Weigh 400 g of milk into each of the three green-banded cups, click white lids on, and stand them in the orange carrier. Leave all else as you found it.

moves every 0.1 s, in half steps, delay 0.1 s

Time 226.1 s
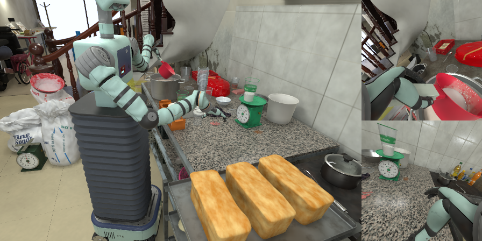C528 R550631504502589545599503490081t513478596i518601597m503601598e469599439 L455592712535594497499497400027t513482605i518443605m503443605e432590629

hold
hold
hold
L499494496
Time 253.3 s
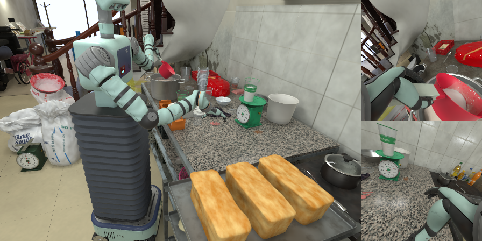C528 R550631504502589545599503490081t513478596i518601597m503601598e469599439 L456591713535594497498497400027t513482604i517443605m503442605e442587629

hold
L495478495501500496500
L493462496500500494500
L498448492500500492500
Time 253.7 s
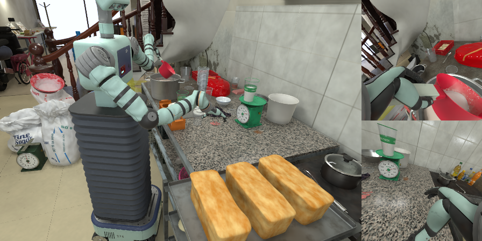C528 R550631504502589545599503490081t513478596i518601597m503601598e469599439 L456590713536593496498497400026t513482604i517443605m503442605e443587629

L510438483501502489500e517478508
L532440471504506491500
L552448461504510493500
L570460452507514494500
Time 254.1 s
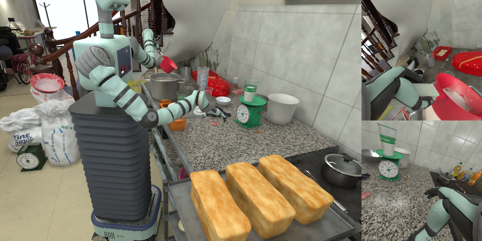C528 R550631504502589545599503490081t513478596i518601597m503601598e469599439 L459579710542591497496499400026t512482604i517443605m503442605e447583630

L581468447507514496500
L587470446507514496500
L587470446507514496500
L585470444507514496500
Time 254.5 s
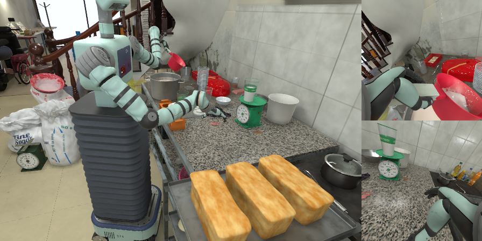C528 R551631504502589545599503490081t513478596i518601597m503601598e469599439 L477571699544590498486505401026t512482604i517443605m503442605e459583624

L585470444507516496500e536504472
L585470444507516496500
L585472444507514496500
L585472444507514496500
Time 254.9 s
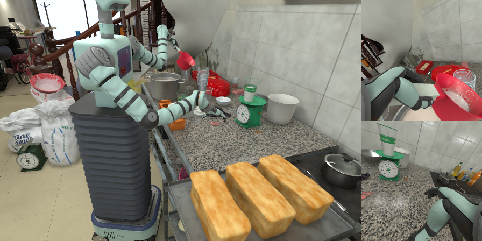C528 R550631504502589545599503490081t513478596i518601597m503601598e469599439 L497566688545589499475511404026t512482604i517443605m503442605e468584618

L586474442507516496500
L584476441507516496500
L582478441507514496500e519502478
L582478441507514496500
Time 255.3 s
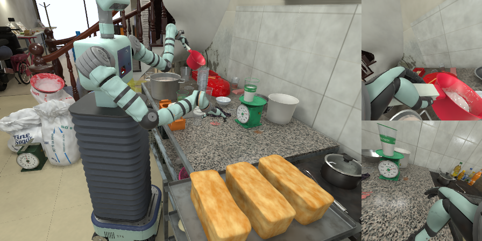C528 R550631504502589545599503490081t513478596i518601597m503601598e469599439 L517561675546589499465517408026t512482604i517443605m503442605e475583611

L581480439507514496500
L581482437507514496500
L580482435509516495500
L578484436509516494500
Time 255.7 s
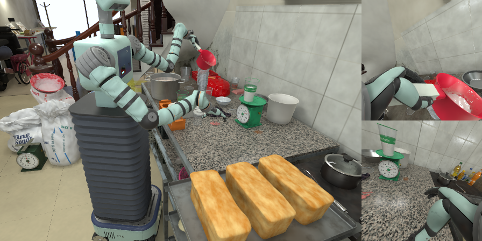C528 R550631504502589545599503490081t513478596i518601597m503601598e469599439 L536558662547588499456523413026t512482604i517443605m503442605e480583606

L578486436507514494500
L578486434507514496500
L578490434507514496500
L579492431507516496500e513486488
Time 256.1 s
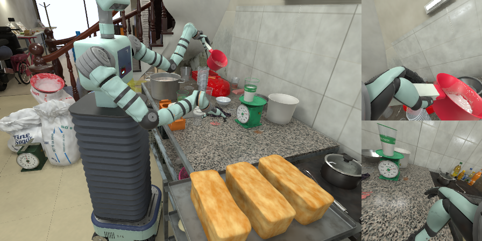C528 R550631504502589545599503490081t513478596i518601597m503601598e469599439 L554555648549587499447529420026t512482604i517443605m503442605e484581601

L577492432509516495500
L575492432509514495500
L577492432507514496500
L577490432507516494500
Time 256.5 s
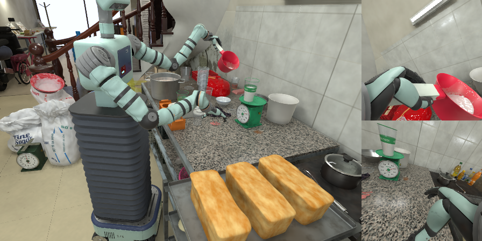C528 R550631504502589545599503490081t513478596i518601597m503601598e469599439 L573555634550587500439535429026t512482604i517443605m503442605e488577597

L577492432509516494500
L575492432509514495500
L568494436507512496500
L553500451505510497500
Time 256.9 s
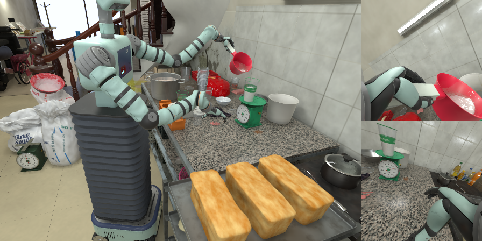C528 R550631504502589545599503490081t513478596i518601597m503601598e469599439 L591554619551586500432540438026t512482604i517443605m503442605e494569592

L534506464505508497500
L518496466515504500500
L509484463524502504500
L504480460528500505500
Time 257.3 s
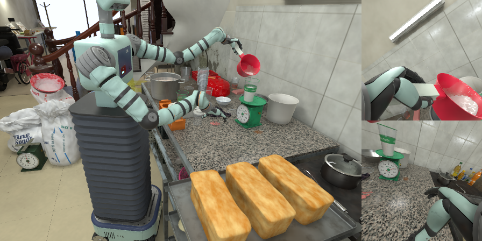C528 R550631504502589545599503490081t513478596i518601597m503601598e469599439 L601555610551586503429544445026t512482604i517443605m503442605e497564588

L504482460528500505500
L504482462524500504500
L505482464522500505500
L506480459526500505500
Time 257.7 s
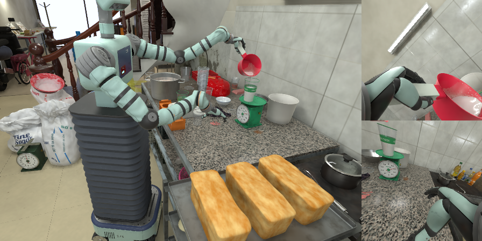C528 R550631504502589545599503490081t513478596i518601597m503601598e469599439 L602552603548586519427551454026t512482604i517443605m503442605e499562584

L507482455531500506500
L502486468519500503500
hold
hold
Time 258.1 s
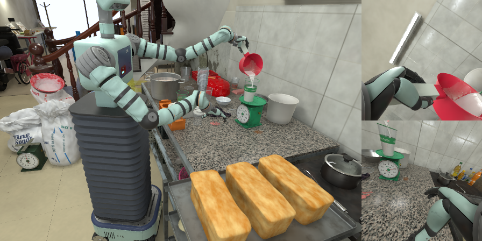C528 R550631504502589545599503490081t513478596i518601597m503601598e469599439 L604549595543582536425555465026t512482604i518443605m503442605e501558579

L495498503498502499500
L491502521484502496500
L486508541471500493500
L483514552467500492500
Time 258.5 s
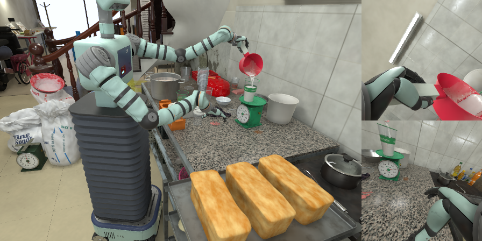C528 R550631504502589545599503490081t513478596i518601597m503601598e469599439 L604550596545584532425554463026t512482604i518443605m503442605e500559580

L485514552467500492500
L485512543469498492500
L486508533473498493500
L492502517486500495500
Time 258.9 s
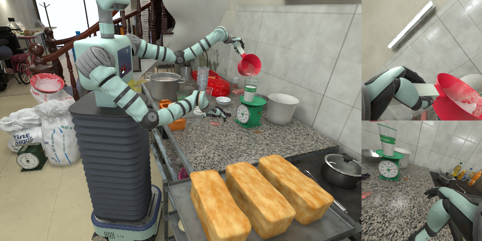C528 R550631504502589545599503490081t513478596i518601597m503601598e469599439 L601554607550586510428547449026t512482604i518443605m503442605e498563586

hold
L495496497500500500500
hold
hold
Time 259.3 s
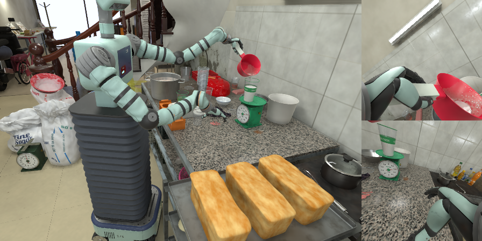C528 R550631504502589545599503490081t513478596i518601597m503601598e469599439 L601554609551586505429545446026t512482604i518443605m503442605e497564588

hold
hold
L500488475515500502500
L504480453529500507500
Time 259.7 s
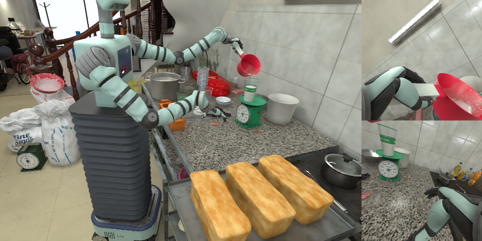C528 R550631504502589545599503490081t513478596i518601597m503601598e469599439 L601555609551586505429545446026t512482604i518443605m503442605e497564588

L506476445533500508500
L506476445535500507500
L506478453529502507500
L504484468522500505500
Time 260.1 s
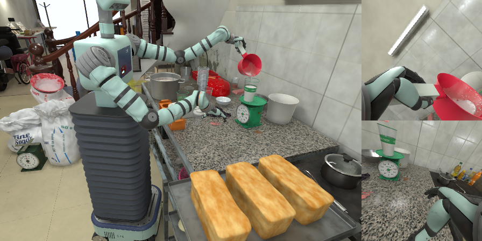C528 R550631504502589545599503490081t513478596i518601597m503601598e469599439 L603551599546585525426553458026t512482604i518443605m503442605e500561582

L500490484513500501500
hold
hold
L494496502498500499500
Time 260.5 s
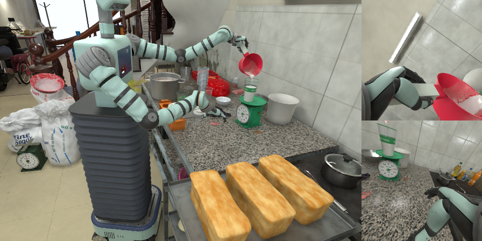C528 R550631504502589545599503490081t513478596i518601597m503601598e469599439 L604549595544583534425555464026t512482604i518443605m503442605e501560579

L491504519484500496500e495504520
L486512541471500493500
L485514552465500493500
L484514550465500493500
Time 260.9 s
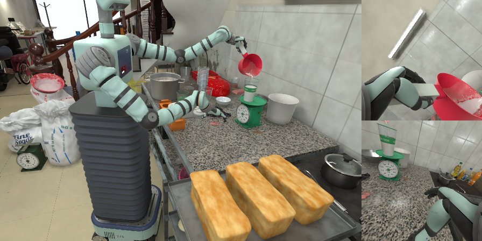C528 R550631504502589545599503490081t513478596i518601597m503601598e469599439 L602551600546585524426552458026t512482604i518443605m503442605e499561583

L485510543469500492500
L488508532475500492500t503481495
L492502517486500495500
hold
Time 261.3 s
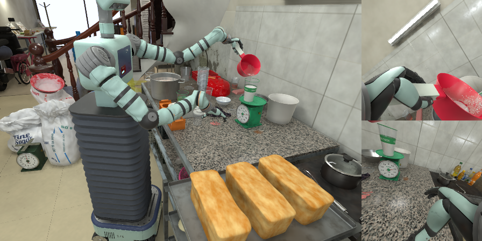C528 R550631504502589545599503490081t513478596i518601597m503601598e469599439 L600555609551586503429545446026t512482604i518443605m503442605e497565588

hold
hold
hold
hold
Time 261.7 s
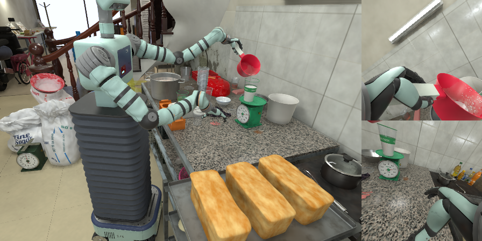C528 R550631504502589545599503490081t513478596i518601597m503601598e469599439 L600555610552586502429544445026t513482604i518443605m503442605e497565589

hold
hold
hold
hold
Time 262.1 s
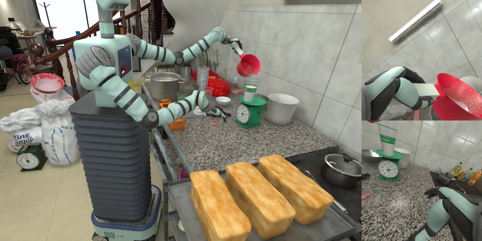C528 R550631504502589545599503490081t513478596i518601597m503601598e469599439 L600555610552586502429544445026t513482604i518443605m503442605e497565589

hold
hold
hold
hold
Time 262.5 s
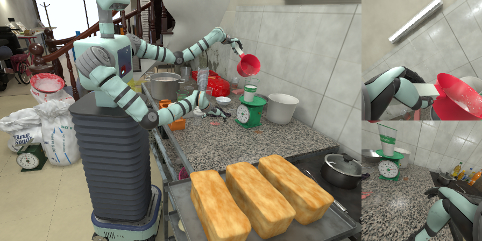C528 R550631504502589545599503490081t513478596i518601597m503601598e469599439 L600555610552586502429544445026t513482604i518443605m503442605e497565589

hold
hold
R495492497502498499500 L495496495
R491476496502494499500 L482492488500506500500
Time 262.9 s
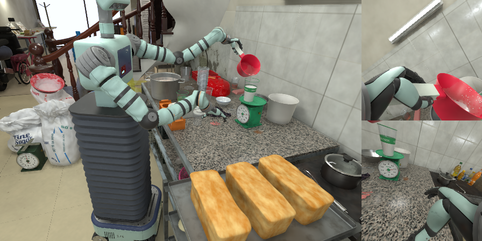C528 R550631504502589545599503490081t513478596i518601597m503601598e469599439 L600555610552586502429544445026t513482604i518443605m503442605e497565589

R486458495500492500500 L469488477500512500500
R482450494500490500500 L453486463500518500500
R484454496500490500500 L437482451499526498500
R489472497 L427480443500530500500
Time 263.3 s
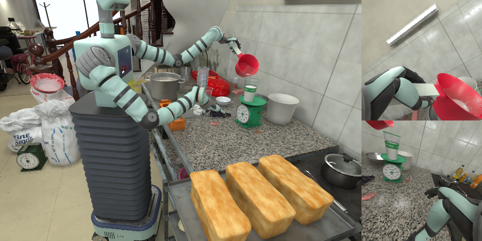C528 R548624504499589546600503495081t513478596i518601597m503601598e469598436 L594554605552586498425544451026t513482604i518443605m503442605e495571589

R495488497500498500500 L421478438498532501500
L421478436498534501500
L421478436501536502500
R498498499 L421478436501536502500
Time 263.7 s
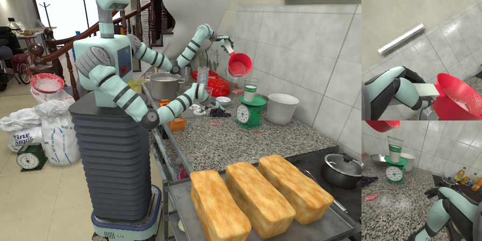C528 R547621503498589545600503498081t513478596i518601597m503601598e470597435 L578550592551585485416545470026t513482605i518443605m503442605e491580586

L421478436499534502500e497514488
L427480443499532502500e497510490
L437482451501528502500
L452484461500522500500
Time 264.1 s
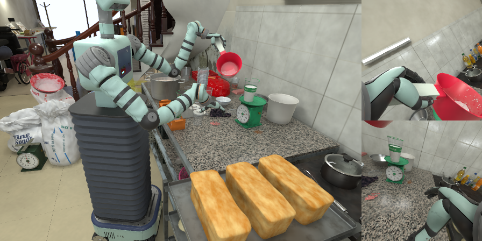C528 R547621503498589546600503498081t513478596i518601597m503601598e470597435 L562546578545585474411545492026t513482605i518443605m503442605e490584583

L466490474498514501500
L481494484499508502500
hold
hold
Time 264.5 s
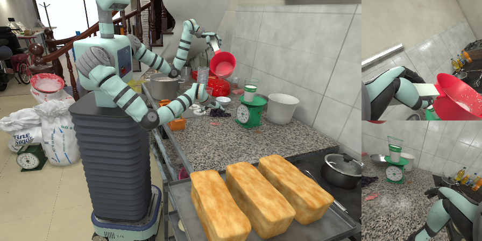C528 R547621503498589546600503498081t513478596i518601597m503601598e470597435 L554544572541585469410544502026t513482605i518443605m503442605e489585582

hold
L496494499
B500500503
Lt501481495m501506498 B500500510
